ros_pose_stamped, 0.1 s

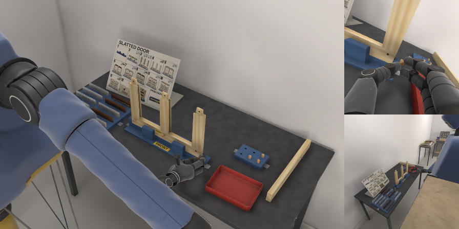R 620 -441 78, 96 1 -28, 11 -93 34, 2, tips 0 -13 176, 15 14 178, -15 7 176. Base. Camera -403 -1056 1331, 62 46 -64, 60 -80 0
pose: {position: {x: 0.6197, y: -0.4413, z: 0.0778}, orientation: {x: 0.786, y: 0.151, z: 0.590, w: 0.105}}
gripper: {position: 0.0016}
thumb: {thumb_x: 0.0000, thumb_y: -0.0133, thumb_z: 0.1763}
index: {index_x: 0.0152, index_y: 0.0144, index_z: 0.1783}
middle: {middle_x: -0.0152, middle_y: 0.0072, middle_z: 0.1761}
base: {forward: 0.0000, left: 0.0000, turn_left: 0.000}

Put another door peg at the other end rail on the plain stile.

pose: {position: {x: 0.6035, y: -0.4083, z: 0.0603}, orientation: {x: 0.737, y: 0.047, z: 0.673, w: 0.042}}
gripper: {position: 0.0000}
thumb: {thumb_x: 0.0000, thumb_y: -0.0089, thumb_z: 0.1744}
index: {index_x: 0.0152, index_y: 0.0066, index_z: 0.1754}
middle: {middle_x: -0.0152, middle_y: 0.0077, middle_z: 0.1766}
